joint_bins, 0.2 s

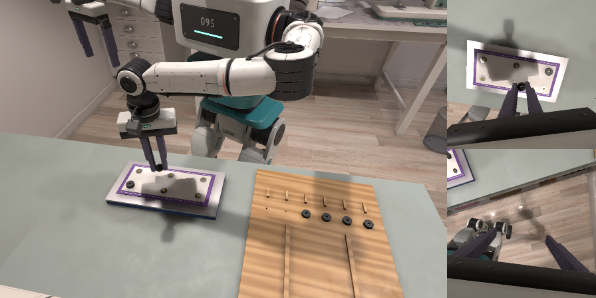R joints 118 79 -88 128 -66 110 -127, 299 -329 230, 0 0 -100, 0 -100 0, 128. L joints 97 20 -100 93 -83 82 114, 457 53 78, -1 0 -100, 68 -74 -1, 20. Torso joints 317. Base. Camera 766 479 587, -61 -42 -67, -57 82 0

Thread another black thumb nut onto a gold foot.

128 128 128 128 128 128 128 255 127 104 126 102 133 126 196 0 128 128 128 128
